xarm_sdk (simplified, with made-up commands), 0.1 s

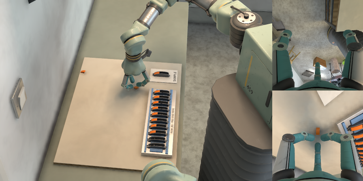R 348 -462 859, 0 0 -100, -1 100 0, 19, tips 0 -17 133, 15 9 133, -15 9 132. L 523 291 1106, 0 0 -100, 0 -100 0, 142, tips 0 82 147, 71 -41 147, -71 -41 147. Base. Camera 722 750 2113, -21 -67 -71, -95 31 -1
right.set_servo_cartesian([348.4, -461.7, 859.3, 179.7, -0.1, -179.4])
right.set_gripper_position(115)
right.move_thumb(0.0, -17.5, 132.6)
right.move_index(15.2, 8.7, 132.7)
right.move_middle(-15.2, 9.1, 132.4)
left.set_servo_cartesian([522.6, 291.5, 1105.5, -180.0, 0.1, 0.0])
left.set_gripper_position(850)
left.move_thumb(0.0, 82.0, 146.6)
left.move_index(71.1, -41.0, 146.5)
left.move_middle(-71.1, -41.0, 146.5)
base.move(0.0, 0.0, 0.0)

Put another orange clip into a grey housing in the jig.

right.set_servo_cartesian([347.7, -461.3, 854.7, 179.8, 0.0, -179.2])
right.move_thumb(0.0, -17.1, 132.7)
right.move_index(14.8, 8.5, 132.9)
right.move_middle(-15.3, 9.3, 132.4)
left.set_servo_cartesian([522.1, 291.5, 1105.8, -180.1, 0.1, 0.0])
base.move(-0.2, 0.0, 0.0)
